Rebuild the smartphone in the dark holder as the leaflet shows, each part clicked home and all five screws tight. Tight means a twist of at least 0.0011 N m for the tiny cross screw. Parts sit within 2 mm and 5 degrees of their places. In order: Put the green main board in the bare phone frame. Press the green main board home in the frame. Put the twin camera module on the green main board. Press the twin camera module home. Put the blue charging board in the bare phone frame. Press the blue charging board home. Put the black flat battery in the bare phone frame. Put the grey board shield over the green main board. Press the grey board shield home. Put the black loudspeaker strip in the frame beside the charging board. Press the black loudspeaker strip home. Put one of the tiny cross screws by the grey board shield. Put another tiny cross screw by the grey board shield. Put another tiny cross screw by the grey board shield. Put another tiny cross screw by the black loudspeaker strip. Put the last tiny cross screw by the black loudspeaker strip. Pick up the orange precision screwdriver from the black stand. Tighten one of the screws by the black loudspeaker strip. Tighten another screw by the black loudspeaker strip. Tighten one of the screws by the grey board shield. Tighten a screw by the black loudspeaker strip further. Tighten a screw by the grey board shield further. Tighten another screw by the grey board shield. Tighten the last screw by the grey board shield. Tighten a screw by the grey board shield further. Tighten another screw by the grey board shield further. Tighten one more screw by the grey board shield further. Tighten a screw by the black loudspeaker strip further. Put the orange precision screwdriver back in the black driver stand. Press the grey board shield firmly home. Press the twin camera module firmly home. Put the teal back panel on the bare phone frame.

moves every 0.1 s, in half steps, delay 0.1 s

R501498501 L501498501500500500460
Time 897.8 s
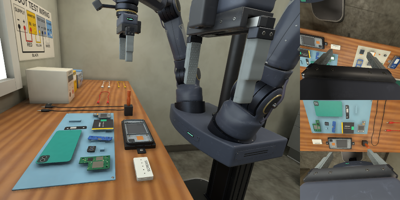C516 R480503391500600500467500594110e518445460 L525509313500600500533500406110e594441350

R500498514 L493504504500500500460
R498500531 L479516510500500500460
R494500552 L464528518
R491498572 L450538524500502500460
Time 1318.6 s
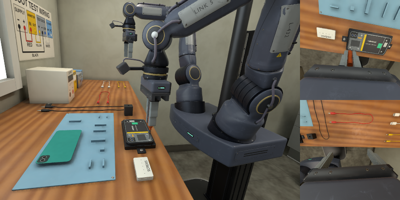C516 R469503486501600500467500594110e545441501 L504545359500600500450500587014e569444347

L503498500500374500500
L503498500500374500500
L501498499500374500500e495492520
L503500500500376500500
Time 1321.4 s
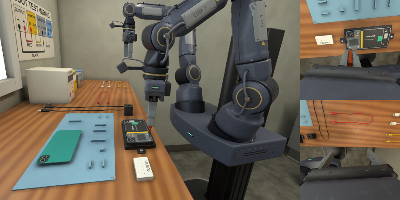C516 R469503486501600500467500594110e545441501 L504545359500600500494500600014e562440384

hold
L503500500500500500500
L503502500500508500500e493504513
L503502500500550500500e499500499
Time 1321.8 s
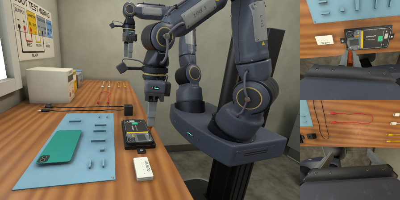C516 R469503486501600500467500594110e545441501 L504545359500600500494500600014e561440385

L503500500500594500500
L503500500500618500500e519492437
L503500500500626500500
L503498500501628501500
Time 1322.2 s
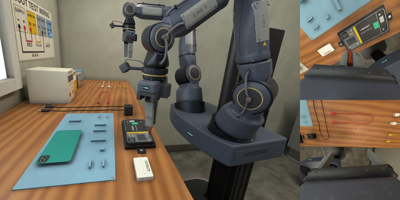C516 R469503486501600500467500594110e545441501 L504545359500600500557500582014e564439376

L503498500501624501500
L503498500500624500500
L503498500500628500500
L501498501500624500500
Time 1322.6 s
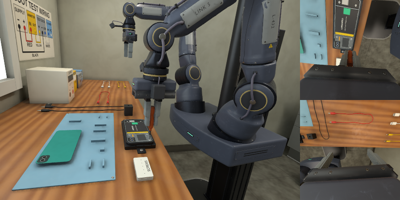C516 R469503486501600500467500594110e545441501 L504545359500600500600500507014e566439367

L503500500500624500500
L503500500500624500500
L501498499500624500500
L501498499500626500500
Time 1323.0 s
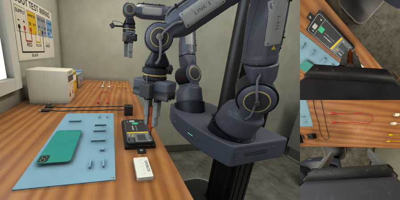C516 R469503486501600500467500594110e545441501 L504545359500600500569500427014e567440361

L501500499500626500500
L503500500500624500500
L503498500500628500500
L501498499500624500500
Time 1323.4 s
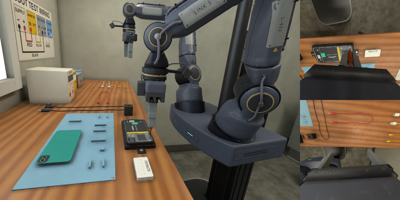C516 R469503486501600500467500594110e545441501 L504545359500600500487500401014e568441356

L501500499500628500500
L501500499500628500500
L501498499501628501500
L500498500501628501500e501502490
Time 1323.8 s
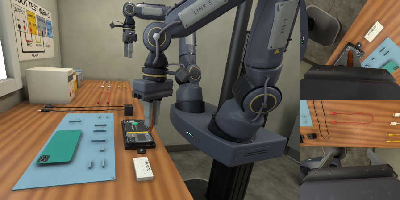C516 R469503486501600500467500594110e545441501 L504545359500600500414500449014e568442352

L500498500500624500500
L501500501499628501500
L503500500500624500500
L503498500500626500500
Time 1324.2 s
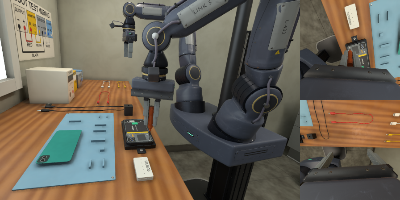C516 R469503486501600500467500594110e545441501 L504546359500600500406500535014e568443349

L501498501500626500500
L501498501501626501500
L501500501501616501500
L500500500500578500500
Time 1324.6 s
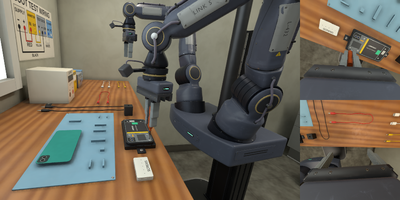C516 R469503486501600500467500594110e545441501 L504545359500600500468500595014e569444346

L500500500500530500500
L501498501500506500500
L503498500
hold
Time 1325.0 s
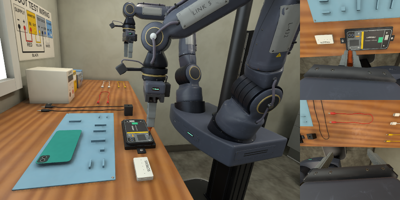C516 R469503486501600500467500594110e545441501 L504545359500600500491500600014e568444346

L503496500
L503494500500492500500
L503494500500452500500
L501496499500406500500
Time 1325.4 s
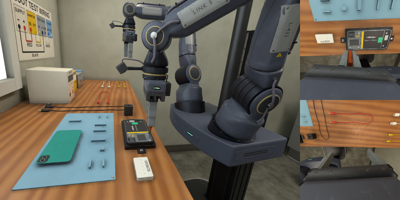C516 R469503486501600500467500594110e545441501 L504545359500600500479500598014e569444346

L501498499500378500500
L503498500500372500500
L503498500500376500500
L503498500500374500500
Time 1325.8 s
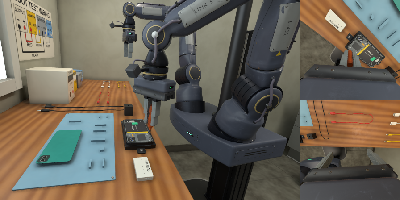C516 R469503486501600500467500594110e545441501 L504545359500600500411500546014e569443349

L501500499500376500500
L503500500499372499500
L503498500499374499500e495494523
L501498501500374500500
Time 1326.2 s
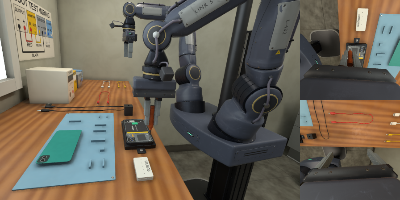C516 R469503486501600500467500594110e545441501 L504545359500600500408500461014e569442352

L501498501500372500500
L503500500500372500500
L503500500500372500500
L504500501500376500500
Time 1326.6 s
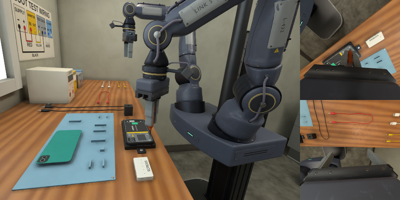C516 R469503486501600500467500594110e545441501 L504545359500600500473500404014e568441356

L501498501500374500500
L501498501500374500500
L501498501500374500500
L503498500500374500500e495494528
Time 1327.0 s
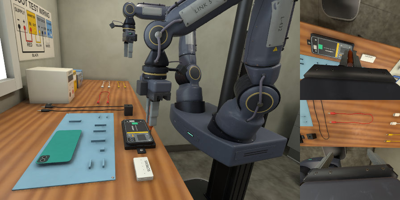C516 R469503486501600500467500594110e545441501 L504545359500600500559500419014e568440360

L503498500500376500500
L501500501500374500500
L500500500500372500500
L500500500500372500500
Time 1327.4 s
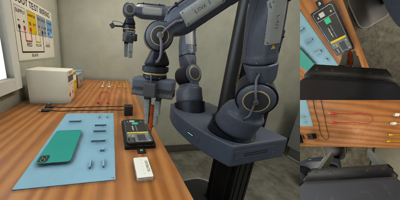C516 R469503486501600500467500594110e545441501 L504545359501600500600500494014e566439366

L501500499499374501500
L503500500499382501500
L503500500500422500500
L501500499500468500500
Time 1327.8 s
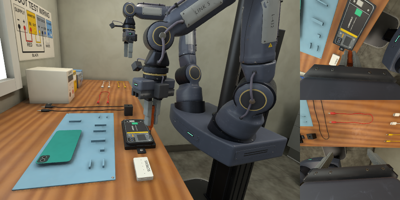C516 R469503486501600500467500594110e545441501 L504545359500600500576500565014e565439372

L501498499
hold
hold
L501500501
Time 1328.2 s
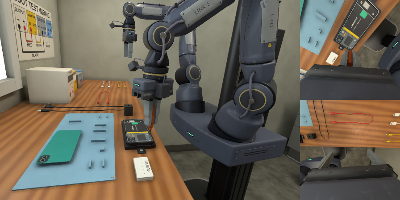C516 R469503486501600500467500594110e545441501 L504545359500600500574500567014e565439372

L501502501500508500500
L501502501500550500500
L503502500500594500500
L503500500501620501500
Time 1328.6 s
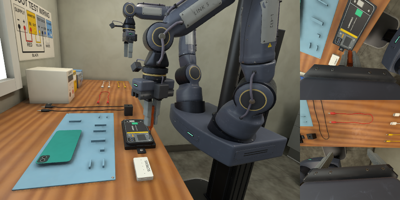C516 R469503486501600500467500594110e545441501 L504545359500600500592500539014e566439369

L503500500500624500500
L501498499500628500500
L501498499500626500500
L501498499500626500500
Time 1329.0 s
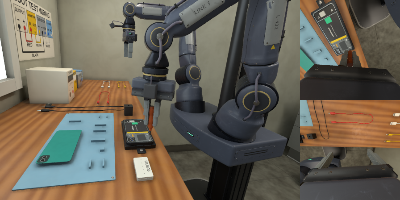C516 R469503486501600500467500594110e545441501 L504545359500600500588500453014e567439362

L503500500500624500500
L503500500500626500500
L501498499500626500500
L501498499500624500500
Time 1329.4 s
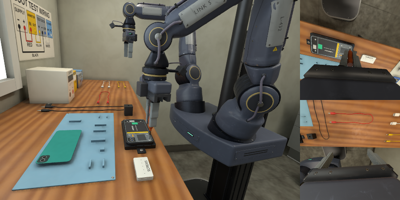C516 R469503486501600500467500594110e545441501 L504545359500600500519500402014e568440357

L501500499500626500500
L503500500500628500500e501504487
L503498500500628500500
L501498499500628500500
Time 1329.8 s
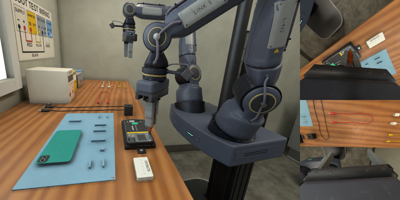C516 R469503486501600500467500594110e545441501 L504545359500600500436500423014e568441354

L501500499500628500500
L500500500500624500500
L501498501501626501500
L501498501501628501500
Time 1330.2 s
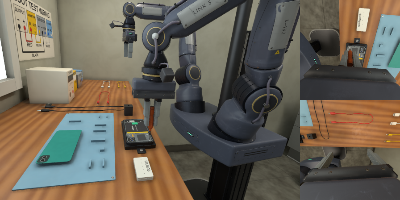C516 R469503486501600500467500594110e545441501 L504545359500600500400500502014e568443350

L503500500500626500500
L503500500499626501500
L500498500500626500500
L501498501501626501500
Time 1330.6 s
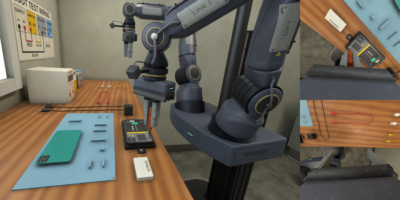C516 R469503486501600500467500594110e545441501 L504545359500600500439500580014e568444347

L500500500501618501500
L503500500500574500500
L503498500500528500500
L503498500500506500500
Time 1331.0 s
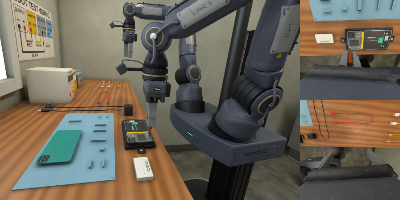C516 R469503486501600500467500594110e545441501 L504545359500600500491500600014e569445345

hold
hold
L501492501
L500484503500496500500
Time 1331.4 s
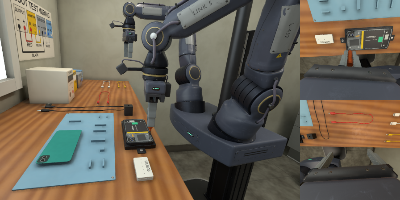C516 R469503486501600500467500594110e545441501 L504545359500600500491500600014e569445345

L495480511500476500500
L489482517500450500500
L486488520500424500500e488494521
L488494519500404500500
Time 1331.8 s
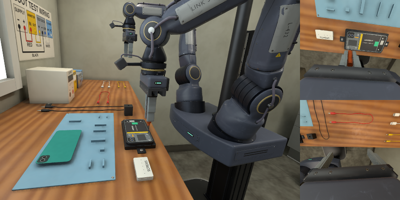C516 R469503486501600500467500594110e545441501 L502542362500600500461500592014e568444347

L489496520500396500500
L490496519500392500500
L489496517500394500500
L489498517500392500500
